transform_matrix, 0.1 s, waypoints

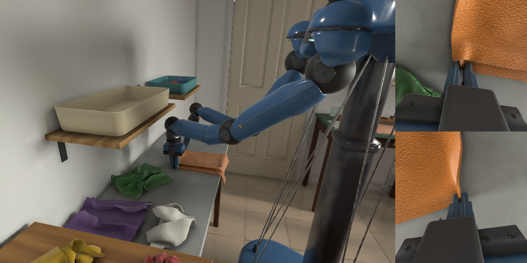R 601 -263 38, 22 19 -96, 97 0 23, 4. L 600 -70 15, -2 -6 -100, -100 -1 2, 11. Base. Camera 280 887 577, 20 -92 -35, -97 -22 2
right matrix: -0.043 0.974 0.222 0.601 0.982 0.000 0.190 -0.263 0.185 0.226 -0.956 0.038; gripper: 0.004
left matrix: 0.007 -1.000 -0.017 0.600 -0.998 -0.006 -0.056 -0.070 0.056 0.018 -0.998 0.015; gripper: 0.011
base: 0.000 0.000 0.000

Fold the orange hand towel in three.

right matrix: -0.046 0.972 0.232 0.601 0.982 0.002 0.187 -0.262 0.181 0.236 -0.955 0.038; gripper: 0.006
left matrix: 0.007 -1.000 -0.023 0.598 -0.999 -0.005 -0.053 -0.070 0.053 0.024 -0.998 0.013; gripper: 0.009
base: 0.000 0.001 0.000
